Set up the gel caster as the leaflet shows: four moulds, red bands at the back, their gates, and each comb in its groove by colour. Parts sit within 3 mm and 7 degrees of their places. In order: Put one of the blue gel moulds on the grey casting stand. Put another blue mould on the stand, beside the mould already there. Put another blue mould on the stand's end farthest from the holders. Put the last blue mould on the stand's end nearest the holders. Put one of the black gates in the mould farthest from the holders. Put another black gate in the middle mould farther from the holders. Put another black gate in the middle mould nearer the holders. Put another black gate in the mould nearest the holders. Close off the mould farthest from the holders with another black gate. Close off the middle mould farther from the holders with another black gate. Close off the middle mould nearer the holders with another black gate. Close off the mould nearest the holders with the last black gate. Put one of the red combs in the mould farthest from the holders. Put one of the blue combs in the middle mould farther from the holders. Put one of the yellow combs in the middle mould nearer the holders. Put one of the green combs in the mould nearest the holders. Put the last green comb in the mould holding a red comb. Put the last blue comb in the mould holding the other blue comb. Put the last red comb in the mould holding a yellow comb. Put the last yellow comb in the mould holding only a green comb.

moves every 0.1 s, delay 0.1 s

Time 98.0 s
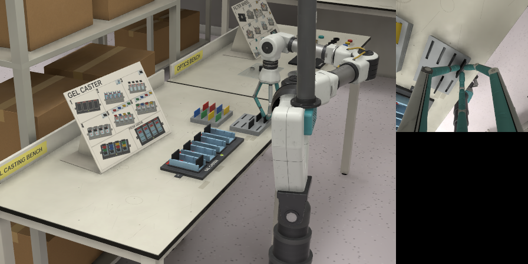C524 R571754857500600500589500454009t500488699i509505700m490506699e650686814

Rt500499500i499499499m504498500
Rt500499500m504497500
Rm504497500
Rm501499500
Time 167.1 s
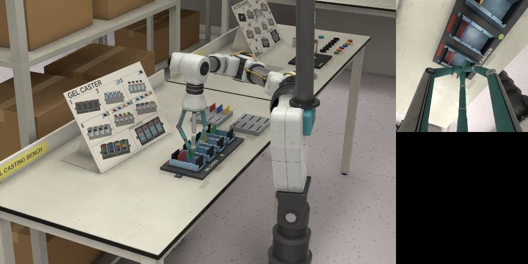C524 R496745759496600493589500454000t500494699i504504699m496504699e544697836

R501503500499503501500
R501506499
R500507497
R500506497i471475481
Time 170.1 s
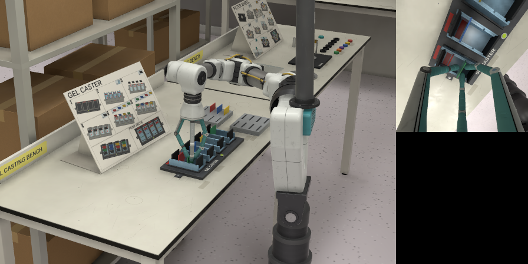C524 R496752758499600499588500452016t500485699i512507700m488508699e539699834

R506476521
R511485539
R514492553
R516497561
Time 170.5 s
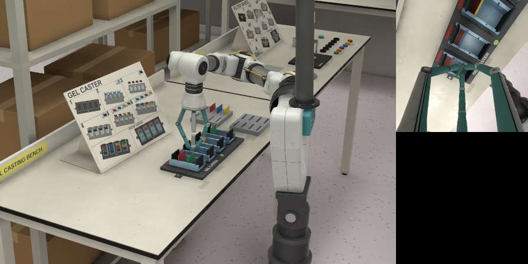C524 R497744765499600499588500452016t500485700i512507700m488507699e545696836

R517499565501499500500
R517499566
R517499565
R517498565
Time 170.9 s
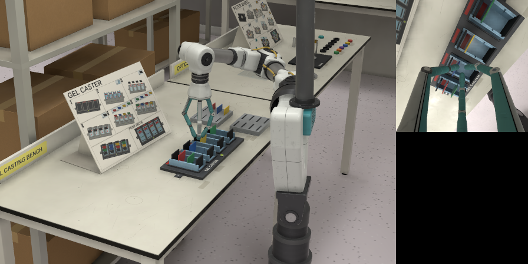C524 R503744787499600498588500453016t500485700i512507700m488507699e569694843

R517498565
R517499565
R517499565501499499500
R517499565
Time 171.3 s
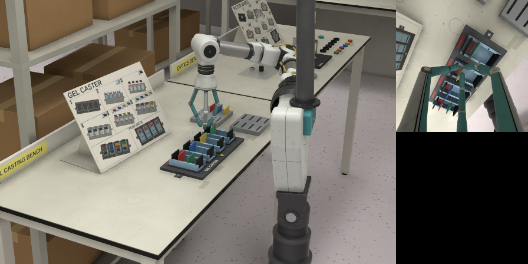C524 R508744811499600498588500453016t500485700i512507700m488507699e589691843

R517498565
R517498566
R517498566
R517499565
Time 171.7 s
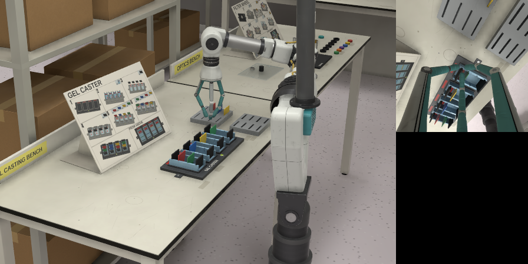C524 R514744834500600499589499454016t500485700i512507700m488507699e601688841

R517499565
R517499565
R517499565502499500500
R516501561
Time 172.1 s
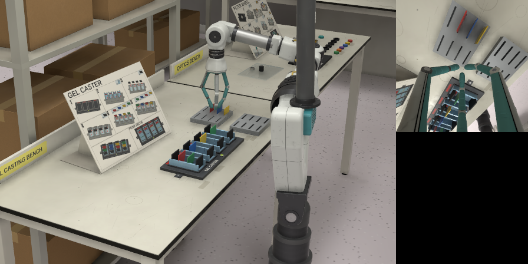C524 R520744858500600498589499454016t500485700i512507700m488507699e606687840

R514504554
R511511540
R506518522
R503523508
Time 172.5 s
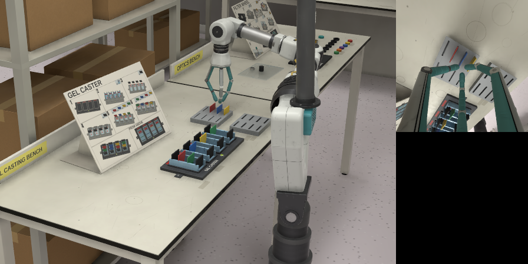C524 R524746878500600499589500455016t500485700i512507700m488507699e605687840

R501522501
R501516498
R501508498
hold
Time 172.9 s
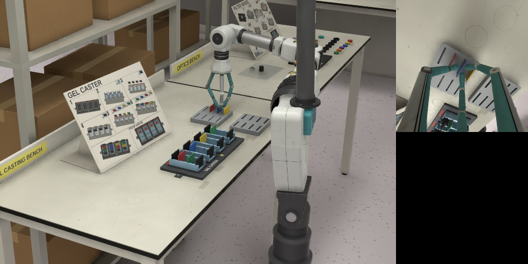C524 R525754880500600500589500455016t500485700i512507700m488507699e605687840

hold
hold
Rt500506500i496497500m504497500
hold
Rt500506500i496497500m504498500
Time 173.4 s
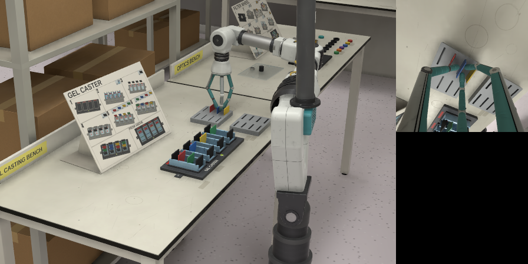C524 R525754880500600500589500455013t500487700i511507700m489507699e606687840

Rt500506500i495497500m504498500
Rt500501499i499500500m504497500
Rm504497500
Rm505496499
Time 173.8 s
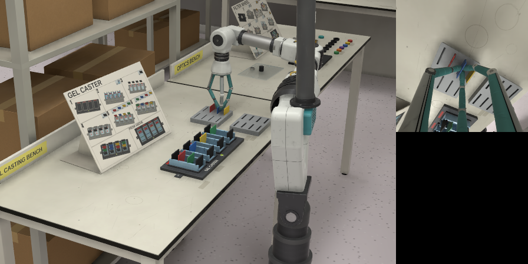C524 R525754880500600500589500455004t500492700i507505700m493505700e606687840

Rt500513496i487492495m511493495
Rt500523491i475485487m522487488
Rt500530487i467480481m531481481
R500492498t500528487i468480481m530480481
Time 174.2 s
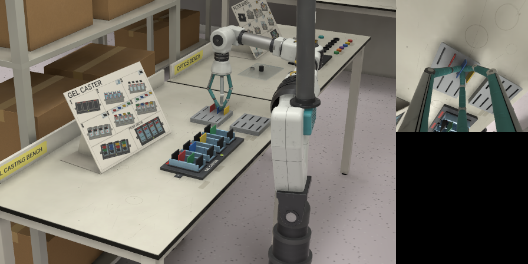C524 R525754880500600500589500455000t500493699i505504699m496504699e606687840

R500479498
R500467495t500526488m530479481
R499460489t500527488m531480481
R496465476
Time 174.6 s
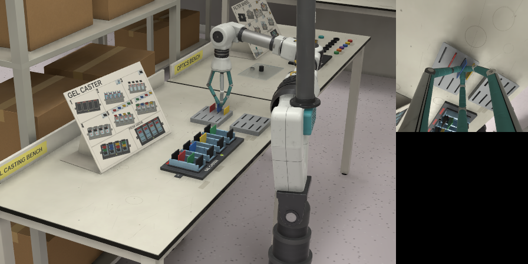C524 R525749880500600500589500454000t500494699i504504699m497504699e605687840

R493477460499500500500
R491488446
R490495439498500500500
R489497436
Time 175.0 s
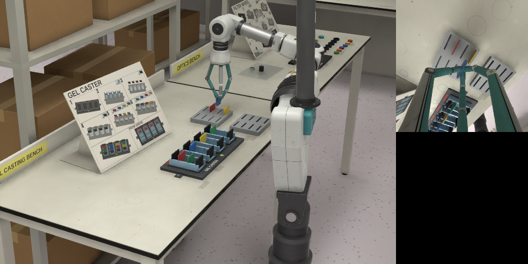C524 R523741871500600500589500454000t500494699i504504699m497504699e606686840

R489499436498500501500
R489499436498500501500
R489499436497500501500
R489498436
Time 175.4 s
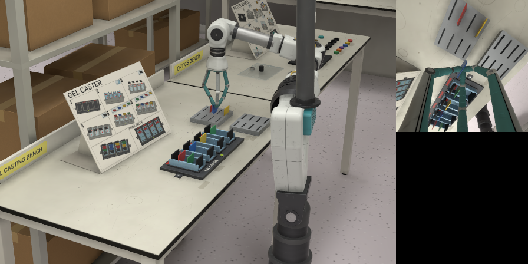C524 R519740847499600499589500454000t500494699i504504699m497504699e606686840

R488498436
R489499435498500501500
R489499436
R489499436497500501500
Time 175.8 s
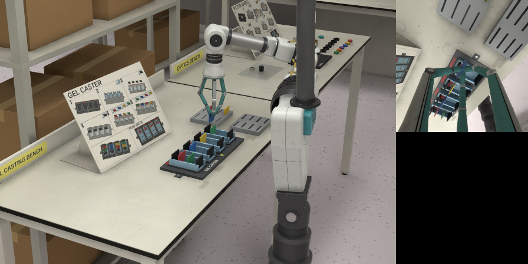C524 R515740825498600497589500454000t500494699i504504699m497504699e601688841

R489498436
R488498436e463510505
R488498435498500500500
R489499437
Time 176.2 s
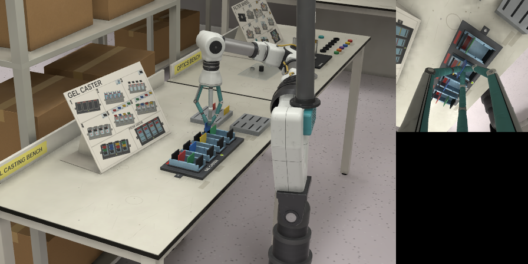C524 R511740802497600495589500454000t500494699i504504699m497504699e589692843

R490500439498500500500
R493505451
R495513467
R498516483
